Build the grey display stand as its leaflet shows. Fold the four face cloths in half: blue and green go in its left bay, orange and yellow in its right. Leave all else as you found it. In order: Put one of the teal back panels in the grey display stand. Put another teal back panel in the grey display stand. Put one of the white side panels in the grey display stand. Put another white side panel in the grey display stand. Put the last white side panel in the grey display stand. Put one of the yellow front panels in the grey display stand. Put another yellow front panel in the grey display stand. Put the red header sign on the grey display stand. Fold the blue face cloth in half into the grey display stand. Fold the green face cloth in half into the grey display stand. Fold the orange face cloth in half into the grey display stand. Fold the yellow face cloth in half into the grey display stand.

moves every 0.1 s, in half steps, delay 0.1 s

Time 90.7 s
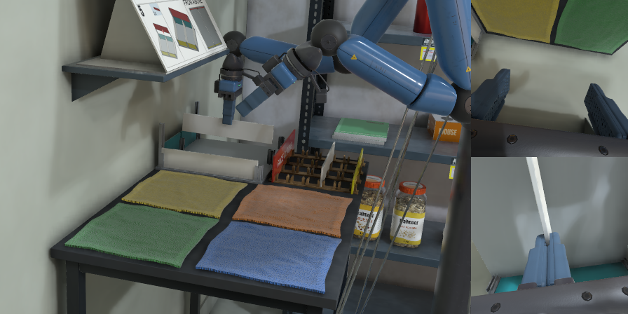C517 R500616708497600500476500403004e580558692 L511576593432571519473500404094e626562577

hold
hold
hold
R502504499
R501508502500502500500
R501510502
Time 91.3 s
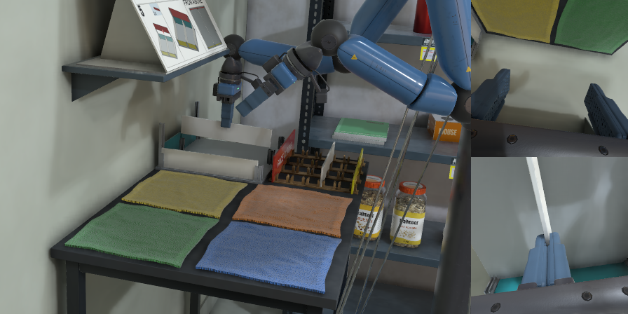C517 R500618708497600501475500403004e580558692 L511576593432571519473500404094e626562577

R500510500501500502500
R502510499
R502508499
R504506498
R505504498
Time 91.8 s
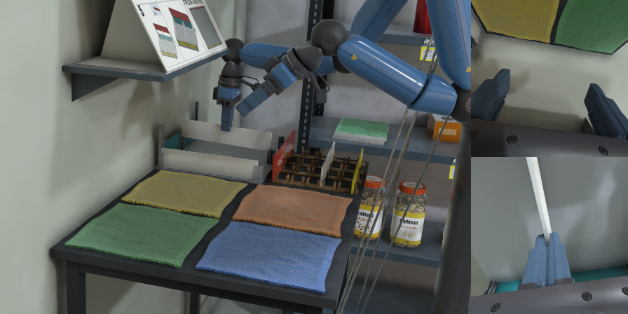C517 R500620708496600501475500403004e580558692 L511576593432571519473500404094e626562577

R504506498499500498500
R502508499498500496500
R502510499498500496500
R500510500498500496500
R500508500
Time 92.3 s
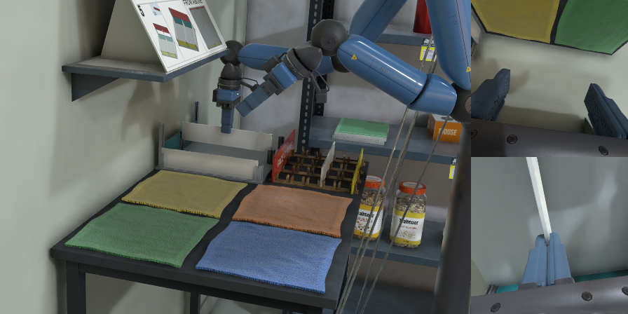C517 R500622708499600500475500403004e579557692 L511576593432571519473500404094e626562577

R502506499499500498500
R502504499
hold
R502504499
R502510499
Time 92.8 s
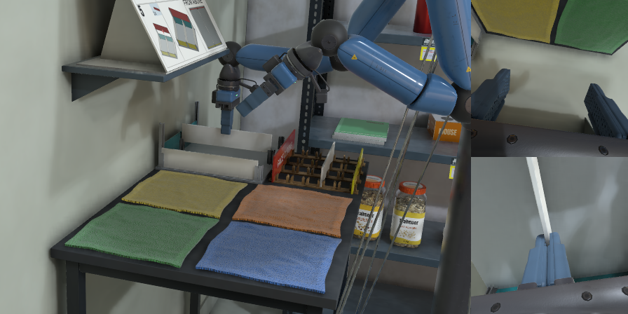C517 R500623708500600500475500403004e578556692 L511576593432571519473500404094e626562577

R500516500
R500520500
R500520500
R502514499
hold
